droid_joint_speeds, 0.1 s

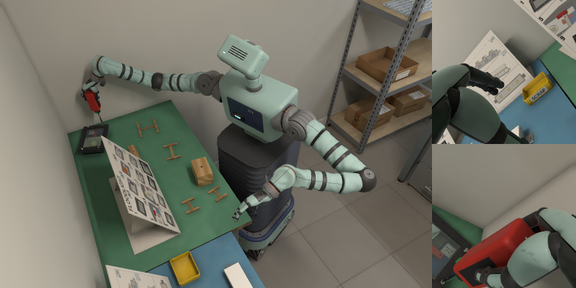R joints 29 72 31 77 80 -115 58, 460 -680 220, 1 0 -100, 72 -70 1, 36, tips 18 14 105, 17 63 105, 3 62 105. L joints 9 77 0 141 51 -59 67, 464 265 149, 43 -12 -89, -86 23 -45, 81, tips 13 10 103, 18 -89 104, 3 -89 105. Torso joints 187. Base. Camera 985 637 1165, -51 -48 -71, -66 75 -4

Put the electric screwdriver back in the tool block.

[0.08, 0.05, -0.05, -0.06, 0.03, -0.03, 0.00, 0.74, 0.000, 0.000, 0.000, 0.000, 0.000, 0.000, 0.000, 0.000, 0.000, 0.01, 0.00, -0.01, 0.00, 0.00, 0.00, 0.00, 0.00, 0.000, 0.000, 0.000, 0.000, 0.000, 0.000, 0.000, 0.000, 0.000, 0.000, 0.000, 0.000, 0.00]
